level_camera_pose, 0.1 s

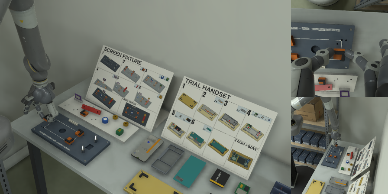R -380 891 1058, 1 100 0, -82 0 57, 23, tips 0 -25 176, 30 99 175, 0 22 178, -30 103 173. Base. Camera 964, 5 58 82, 100 -8 0
R405723514501600500418500557023t500500500i500500500m500500500r500500500 B500500500

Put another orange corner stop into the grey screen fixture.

R402726511500600500418501557009t500514495m500479492
